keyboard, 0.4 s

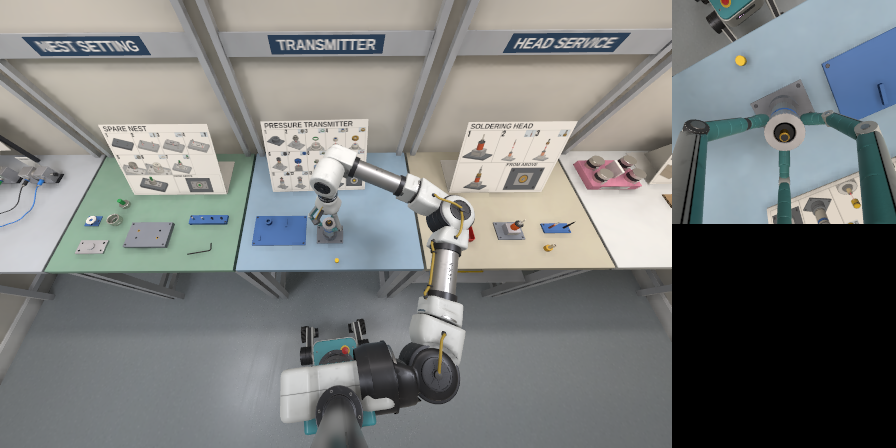R -28 812 405, 0 100 2, -57 -2 82, 46, tips 0 -28 199, 26 15 199, -25 15 199. Base. Camera 1778, 0 90 45, 100 0 0

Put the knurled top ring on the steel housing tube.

> a1 f1 s1 e48 x15 thumb 0 -1 0 index 1 1 0 middle -1 1 1
